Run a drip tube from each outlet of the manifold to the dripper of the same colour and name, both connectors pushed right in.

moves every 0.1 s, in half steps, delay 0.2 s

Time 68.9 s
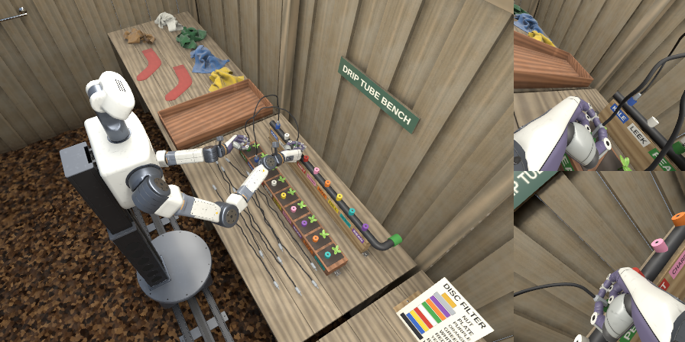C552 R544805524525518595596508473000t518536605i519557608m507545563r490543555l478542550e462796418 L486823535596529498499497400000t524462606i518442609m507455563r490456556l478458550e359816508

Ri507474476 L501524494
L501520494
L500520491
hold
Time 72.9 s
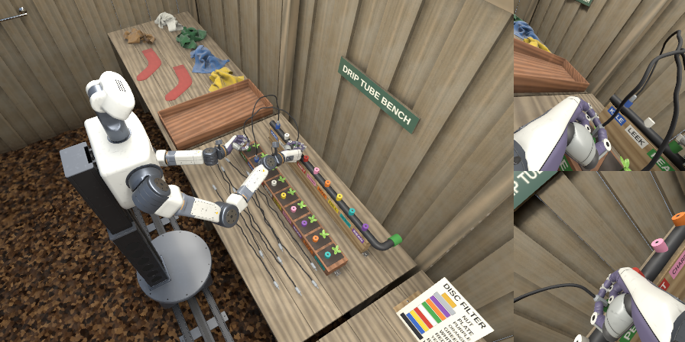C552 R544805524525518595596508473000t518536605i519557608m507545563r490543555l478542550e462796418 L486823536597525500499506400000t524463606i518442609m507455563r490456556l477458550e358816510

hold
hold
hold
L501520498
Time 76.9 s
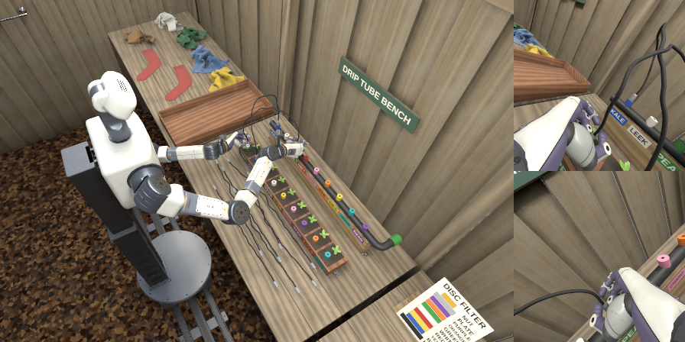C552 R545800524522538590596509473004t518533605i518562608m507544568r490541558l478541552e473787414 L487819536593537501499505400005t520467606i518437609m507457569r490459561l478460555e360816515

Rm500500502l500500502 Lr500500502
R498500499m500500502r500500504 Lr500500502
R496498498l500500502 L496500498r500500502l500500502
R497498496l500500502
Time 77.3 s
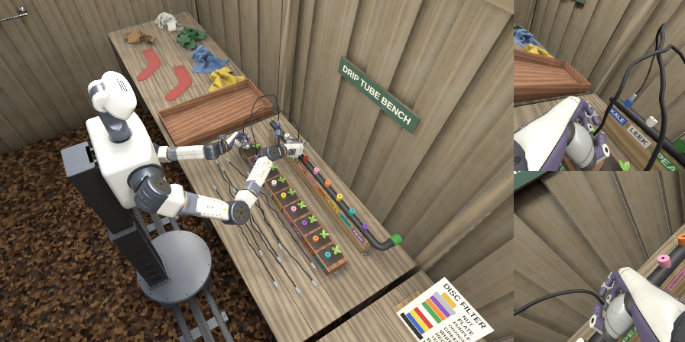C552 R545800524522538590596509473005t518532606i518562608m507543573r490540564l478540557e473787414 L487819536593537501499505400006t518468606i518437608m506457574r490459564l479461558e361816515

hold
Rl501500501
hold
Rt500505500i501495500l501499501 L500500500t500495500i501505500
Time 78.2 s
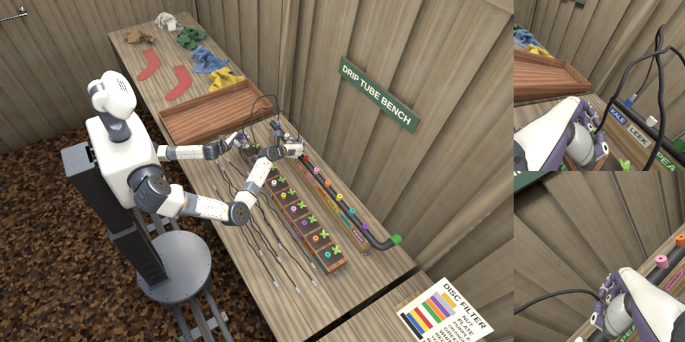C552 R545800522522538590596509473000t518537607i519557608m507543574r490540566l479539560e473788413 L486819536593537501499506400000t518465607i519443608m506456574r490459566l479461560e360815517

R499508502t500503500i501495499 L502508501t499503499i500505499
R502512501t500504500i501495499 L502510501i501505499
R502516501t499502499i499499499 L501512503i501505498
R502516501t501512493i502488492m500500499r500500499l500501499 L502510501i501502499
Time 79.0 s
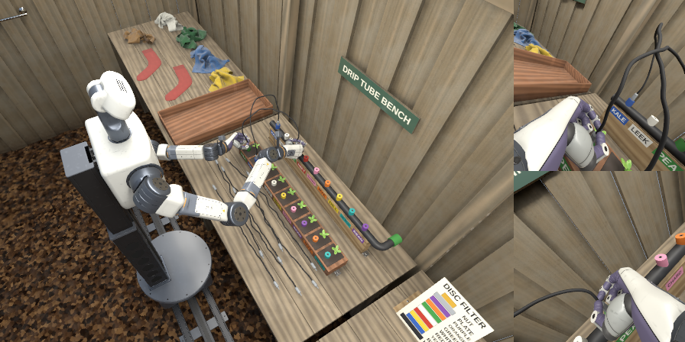C552 R545800523522537590596508473000t519538606i519552608m507543572r490540564l479539558e472788413 L486820536593537501499506400000t518466605i519450607m506457573r490459565l478461559e360815519

R502516501m500500497 L502510501t504473482m500500497r500500497l501499497
R502522501m500500497r500500497l500500498 L503516504i506523481m500500497
R501530503m500500497l500500498 L506522506m500500497r500500497l500500498
R503542504m500500497r500501497l500500498 L506532506m500500497l500500498
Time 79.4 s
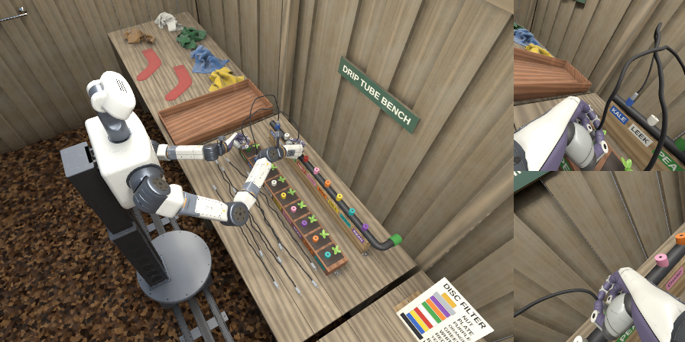C552 R544801523522537590596508473000t519538606i519553608m507544568r490540561l479540554e472788413 L486821536593537501499506400000t518463604i520450606m506456569r490459561l479460555e360815519

R507554504m500500497l500501498 L508540507m500500497r500499497l500500498
R510562503 L510548507m500500497l500499498
R509560505m500501498r500501499l500501499 L510552507t503475485m500500497r500499498
R510560503l500501499 Li505523484m500499498r500499498
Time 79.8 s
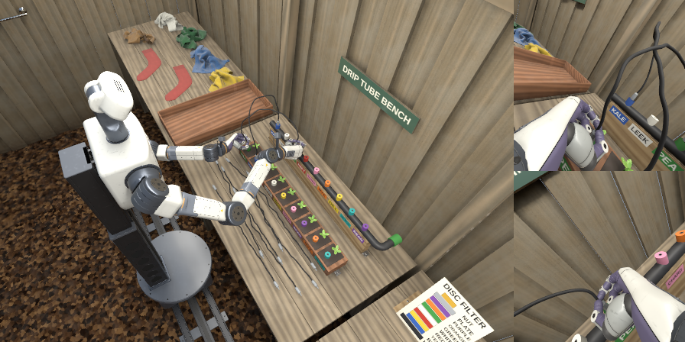C552 R544802523522536591596508473000t519539606i519553608m507544564r490541558l479540552e471789415 L486821536593535501499506400000t519463603i520450604m506456566r490459558l479460552e361815518

Rr499501499 L509550509l500499499
Rr499501499 Lm500499499r500499499
Ri506474478
Rr500501499 L511550508
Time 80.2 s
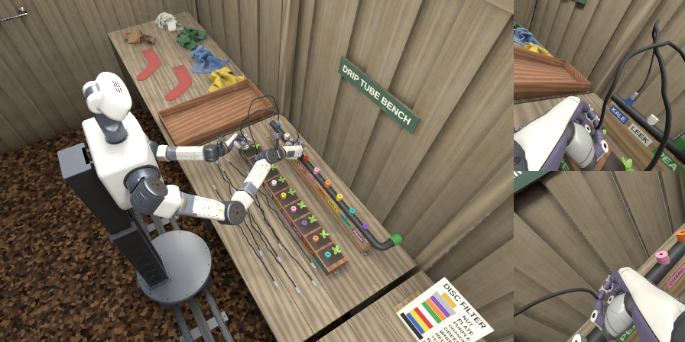C552 R544802523522535591596507474000t519539606i519553607m507545563r490542557l478541551e471789416 L486822536593535501499506400000t519463602i520450603m506455563r490458556l478459551e361815518

L513552509r499499500
L516554509t503476487i505523485
L516558509
L514558508
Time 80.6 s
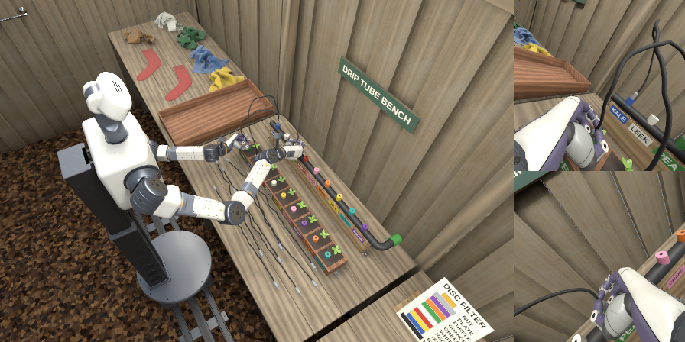C552 R544802523522535591596507474000t519539606i519553607m507545563r490543556l478542551e471789416 L487822536593536501499506400000t519463602i520450603m506455563r490457556l478458551e361815518

Lt503475486
L508550511
hold
hold
R508554502 L506546510
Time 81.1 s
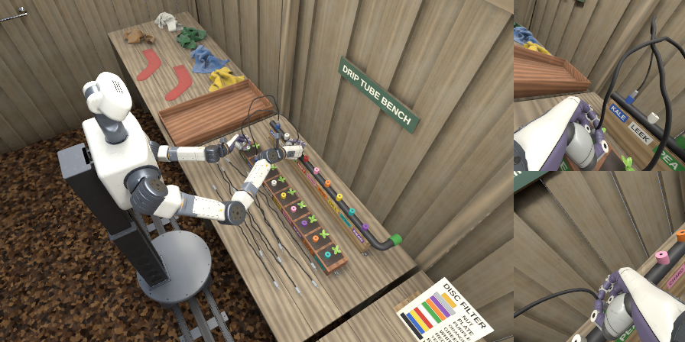C552 R544802523522535591596507474000t519539605i519553607m507545563r490543556l478541551e471789416 L488823536593536501498506400000t519463602i520450604m506455563r489457556l478458551e362815518

R508536502t503523483i505477482m500500501r500500501l500500501e500504491 L501526507t502479489i504519488m500500501r500500501l500500501e491500504
R506514501t501511493i502491492m500499505r500499502e507498488 L495504504t501491498i501506498m500501505r500501502l501502503e487500507
R504504502t499495500i499507499m500498508r500498506l501498505e505498491 L496496503t499504504i498490502m500501509r500501505l501503505
R498498499t498490501i498513500m499499506r500498508l501498507e500500491 L493492501t500508503i498485502m500501506r500502508l500502504
R488492480t498488502i498514501m499500504r500499507l501498506e498504474 L483492498t500510503i498484502l500501503
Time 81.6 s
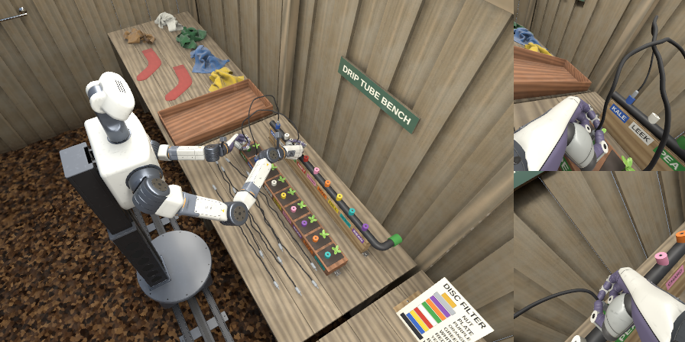C552 R545802523522537590596509473000t519538605i519553607m507544566r490542557l478541552e472788414 L487822536593538501499505400000t518463604i519448606m506456566r490458558l478459553e361815519

R475488459t498491502i499509502m500500502r500500504l500499504e495510450 L469490494i499492501m500500502r500501504
R457482438497500501500t500498501i500502501m500500502r500500502l500500502e494512428 L456488490500500500500t500502500m500500504l501500502
R440478426495498502500t500501500m500501503e494510415 L448486487500500504500i500501500r500500501
R429476421489498503500i500498500e495502409 L439482492499498518500t500499499i500501500l501500502
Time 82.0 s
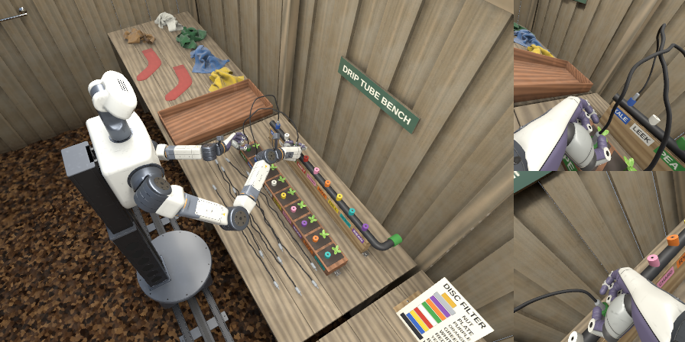C552 R541800518522538590596509472013t517527607i517567608m506543572r490540565l479539559e472789409 L483820535593538501499505400013t518473607i517433607m506456571r490460565l478461557e358815519

R421476419484498505500e496496411 L433478493501498532500
R417474418482498504500e496490416 L432476495502498542500l500500502
R416476416481498506500e495484417 L433478493504502548500
R417486414478496506500e495478422 L439486487508508548500
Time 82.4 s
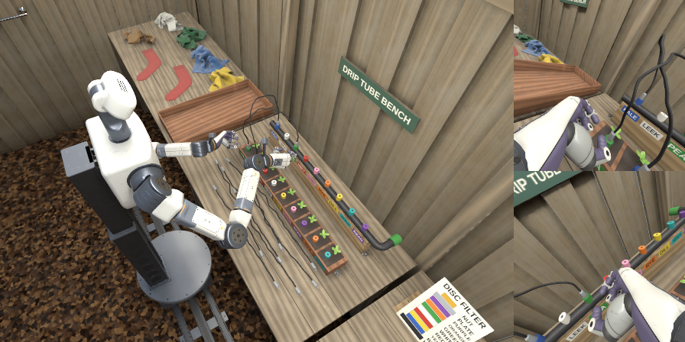C552 R526795501521546586596509472012t517528606i518566608m506544574r490540566l479539560e471790391 L469816534586552502499505400012t518472606i517434607m506456574r490459566l479461559e349814520

R419498415473496508500e495476429 L448498483514514546500
R422516414467496510500e496476436 L459508480518518542500
R426528414462496511500e497474444 L466514479520522538500
R433540414458494511500e495472447 L468518476520526538500
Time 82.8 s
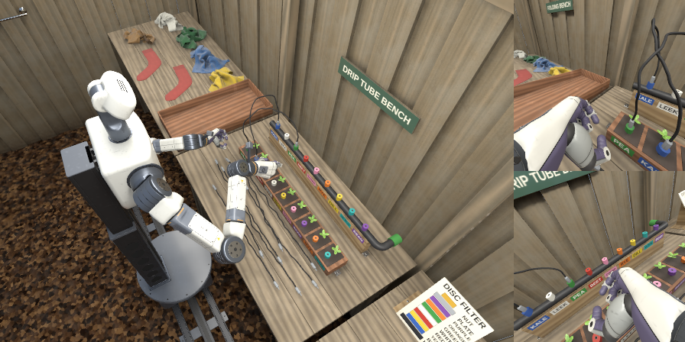C552 R509793482517561577596508472012t517528606i517565608m506544574r490540566l479539560e470787375 L456815531565576502490511401012t518472606i517434607m506456574r490459566l478461560e348813525

R441544411454490509500e495468447 L468518476520526538500
R459546403452484501500e493454433 L466518475521526537500
R481544396450476496500 L468518476521524537500
R499542393450470491500 L468518476521524537500
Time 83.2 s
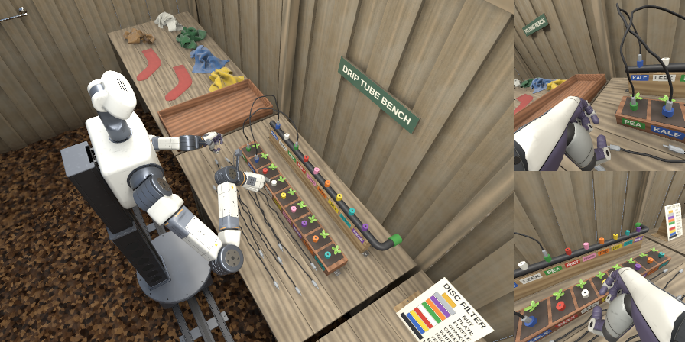C552 R495802464509582557597506475012t517528606i517565608m506544574r490540566l479539560e469781363 L448819526543590505469520407012t518472606i517434607m506456574r490459566l478461560e348811530

R508542393451466489500 L469520474521524537500
R511544392451466489500 L469520474521526537500
R511544392452466488500 L466520475521526537500
R510544394452466488500 L466520475519524536500
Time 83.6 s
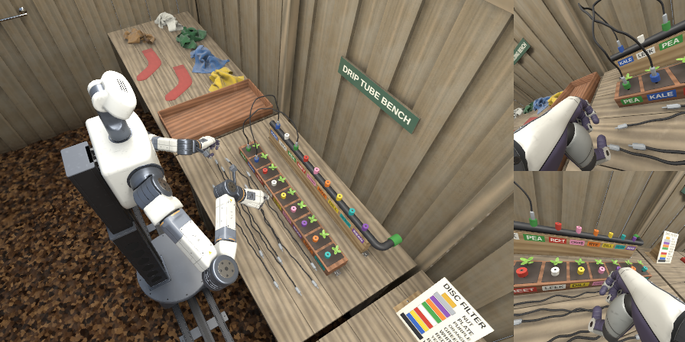C552 R495811440507596526600494497012t517528606i517565608m506544574r490540566l479539560e466767346 L441823521519597514447523418012t518472606i517434607m506456574r490459566l478461560e349810533

R510544394452466488500 L467520473518524537500e505510482
R510544394452466488500 L470520475519524536500e495518459
R508544393452466488500 L470520475519522533500e487520449
R507542399455468487500 L471518478518520530500e485514456
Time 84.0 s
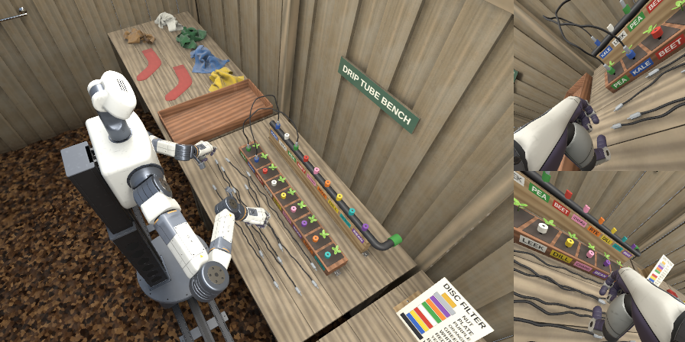C552 R497820417513599495596489524012t517528606i517565608m506544574r490540566l479539560e460752334 L433827516498596526428517432012t518472606i517434607m506456574r490459566l478461560e351810533

R506538410460472490500 L476514482515518526500e487510461
R505532428468476492500 L483512486512514520500e486510463
R505524446474482493500 L485510490508510515500e485508465
R501514469486490497500 L492506493504506509500e489504478
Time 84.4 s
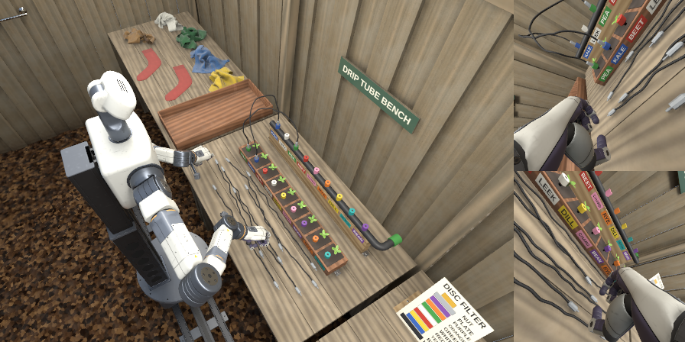C552 R499828396525592469588492548012t517528606i517565608m506544574r490540566l479539560e455742329 L427830512483590539417508445012t518472606i517434607m506456574r490459566l478461560e348813524

Le496502491
L500502500
hold
hold
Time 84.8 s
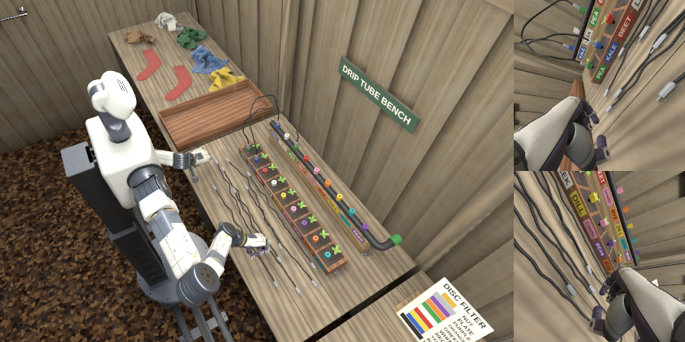C552 R500831390529588463584495554012t517528606i517565608m506544574r490540566l479539560e454739328 L425831511480588542415505448012t518472606i517434607m506456574r490459566l478461560e346814519

hold
B500496500
B500484500
B500468500
L504498493502500501500 B501454500
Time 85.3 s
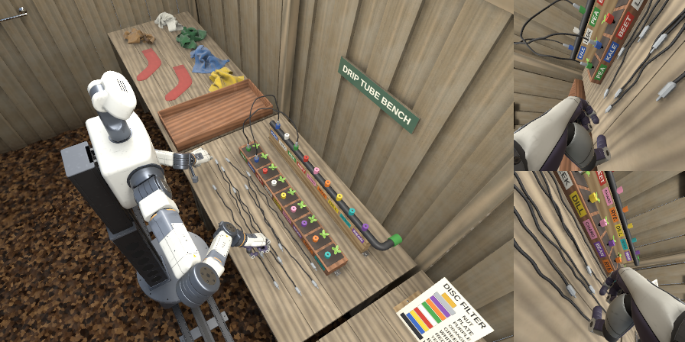C552 R500830390529588463584495554012t517528606i517565608m506544574r490540566l479539560e454739327 L425831511480588542415505448012t518472606i517434607m506456574r490459566l478461560e346814518

B502446500
B501446499
B501453499
B501467500
